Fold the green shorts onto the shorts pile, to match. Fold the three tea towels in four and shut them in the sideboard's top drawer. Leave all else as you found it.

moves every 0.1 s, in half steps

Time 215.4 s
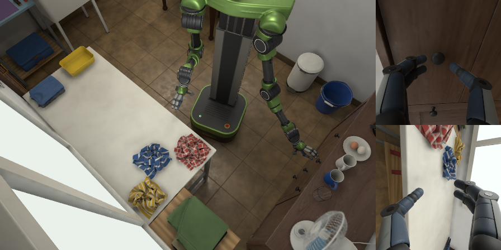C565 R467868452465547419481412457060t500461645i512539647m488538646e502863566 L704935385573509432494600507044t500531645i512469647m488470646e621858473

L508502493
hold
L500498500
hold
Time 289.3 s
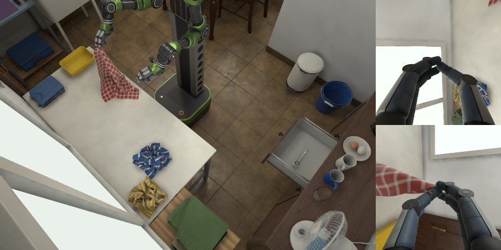C565 R352799524462532413487405471000t500497645i512504647m488503647e432795620 L420799459414533460530594514000t500505644i512497646m488497646e505796547

hold
hold
hold
hold
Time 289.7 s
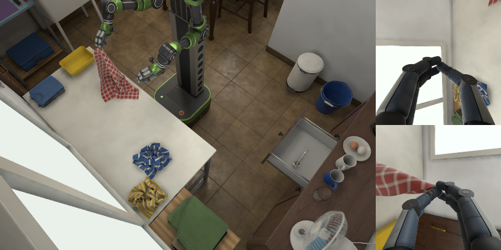C565 R352799524462532413487405471000t500497645i512504647m488503647e432795619 L420799459414533460530594514000t500505644i512497646m488497646e506796547

hold
R498490496497500501500 L503506502500502500500
R493480489496502502500 L502516504501506498500t500501500i500500499m500500499
R486464480493502505500 L503528506500510496500t500505501i500495500m500495500
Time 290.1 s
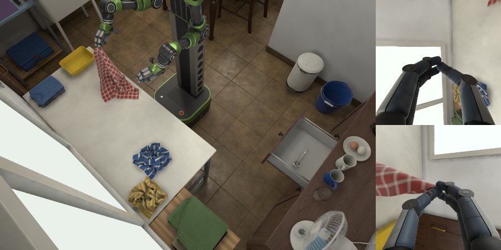C565 R351798523462531413487405472000t500497645i512504647m488503647e432795619 L420800459414533461530594514000t500505644i512497646m488497646e506796547

R478452474490502506500 L504536509500512496500i500494500m500494500
R472442468487502506500 L505546512501514494500t500511501i500488501m500489501
R470436464485504505500 L505552512501516494500t500505501i500494501m500494501
R469432461484504507500 L505556512501518494500t500509500i500490500m500490500
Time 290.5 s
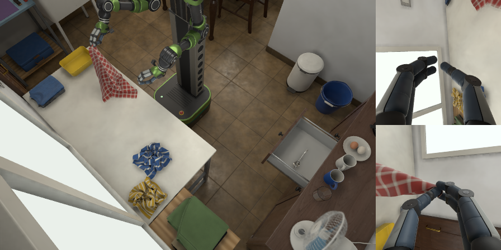C565 R347790518460524412490403478000t500497645i512504647m488503647e426797615 L420808461412536468534593512009t500514645i512488647m488488646e505796548

R467430460484504507500 L505556512501518494500t500504500i500496500m500496500
R467430460484504507500 L506556513502518492500t500509500i500491500m500491500
R467430460484504507500 L506556513502518492500t500504500i500496500m500496500
R469430461484504507500 L506556513502520492500t500508500i500492500m500491500
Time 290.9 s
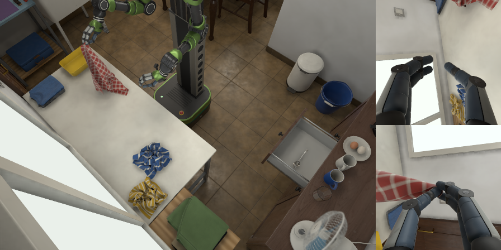C565 R341778511457514411494401487000t500497645i512504647m488503647e418799608 L421817463411540478539592509024t500521646i512480647m488481646e505796548

R469430461486504508500 L504556514501520494500t500503500i500496500m500496500
R469430461486504508500 L504556514501518494500t500508500i500492500m500492500
R469430461484504507500 L505556515501518494500t500504500i500496500m500496500
R470434464484504507500 L506552513500518493500t500507500i500493500m500493500
